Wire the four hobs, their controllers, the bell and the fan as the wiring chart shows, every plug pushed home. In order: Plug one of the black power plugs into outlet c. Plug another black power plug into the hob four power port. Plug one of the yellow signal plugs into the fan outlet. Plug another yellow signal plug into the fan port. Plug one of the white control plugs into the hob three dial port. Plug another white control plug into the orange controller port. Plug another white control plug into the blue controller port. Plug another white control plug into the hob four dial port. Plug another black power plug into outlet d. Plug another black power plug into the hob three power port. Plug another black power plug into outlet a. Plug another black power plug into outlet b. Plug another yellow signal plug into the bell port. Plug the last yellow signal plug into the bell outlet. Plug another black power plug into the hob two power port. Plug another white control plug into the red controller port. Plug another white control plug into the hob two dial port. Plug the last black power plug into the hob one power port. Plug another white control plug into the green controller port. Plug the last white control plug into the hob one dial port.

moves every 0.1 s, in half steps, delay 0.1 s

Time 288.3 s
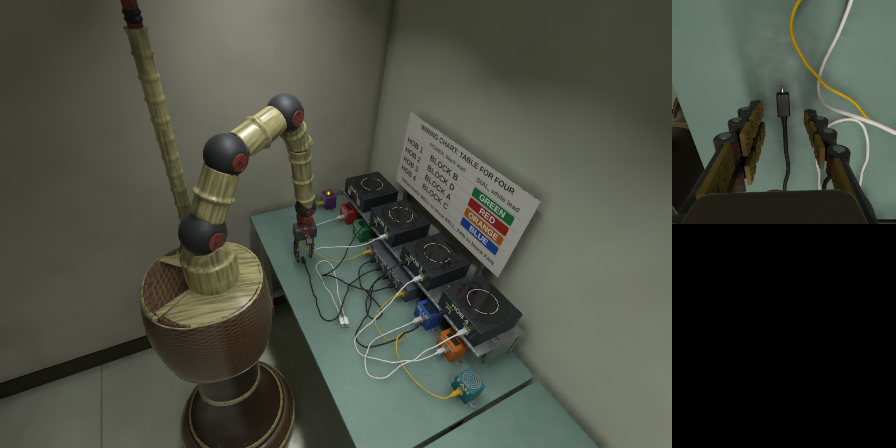C541 R479782514498600504594501533037e466611492

R498526498
R500510496
hold
hold
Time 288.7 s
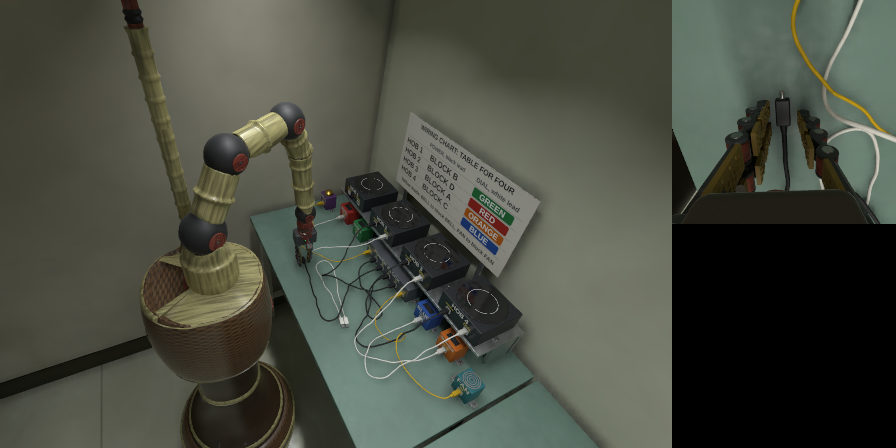C541 R479786514498600505594500534030e467614492

hold
R498498498500500500470
hold
hold
hold
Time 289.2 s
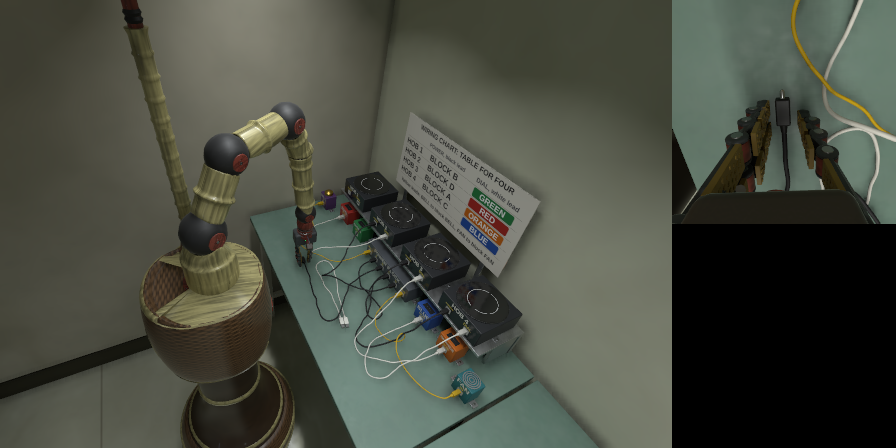C541 R479786514498600504594501534029e467614492

hold
hold
hold
hold
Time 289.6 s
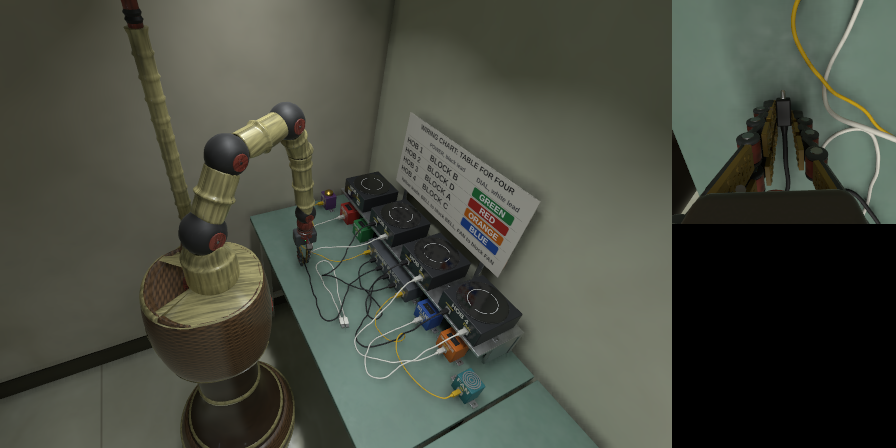C541 R479786514498600504594501534015e467614492

R498494496
R498478498500502500500
R498456500500506500500
R499430514500514500500
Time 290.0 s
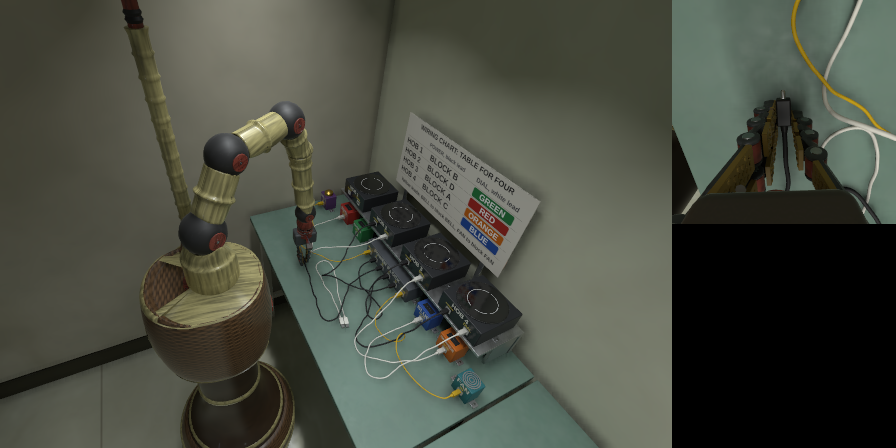C541 R479783515498600504595500532015e466610491

R498412528500524500500
R501404550500534500500
R507408566500542500500
R516418579498548502500
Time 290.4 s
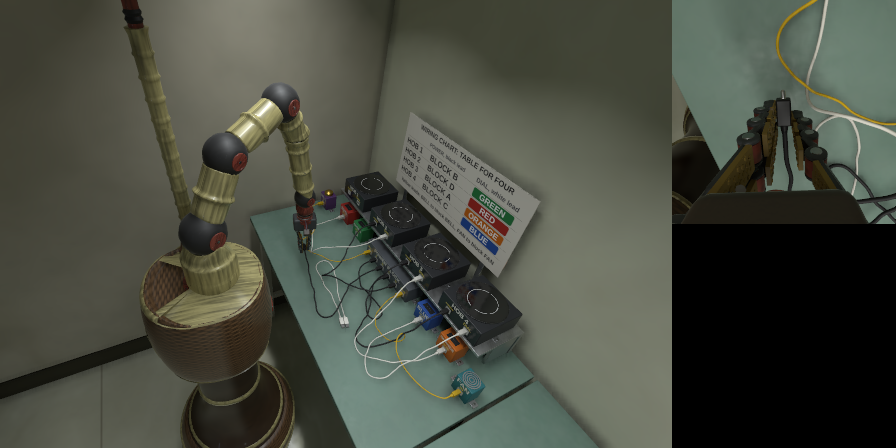C541 R480765523500600505599500513015e460595490

R522430589500552502500
R528442592500554500500
R532450592500554500500
R537458594502554500500
